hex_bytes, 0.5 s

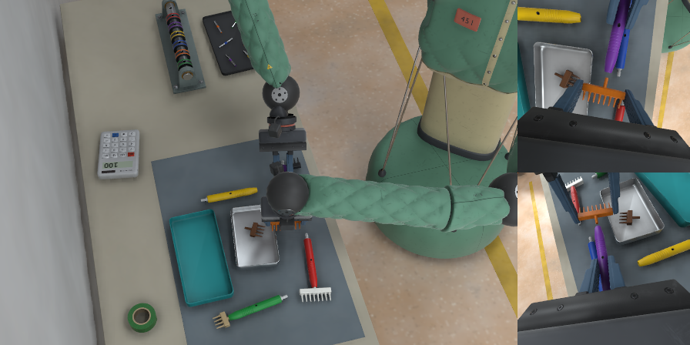R 26 1503 998, 2 72 -69, -100 0 -3, 17. L 28 1504 884, -1 97 26, 100 0 2, 71. Camera 1555, -2 83 56, 100 2 0

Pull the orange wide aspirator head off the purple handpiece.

8017FD7FF800800800FFF7C47FE7DB800800800712
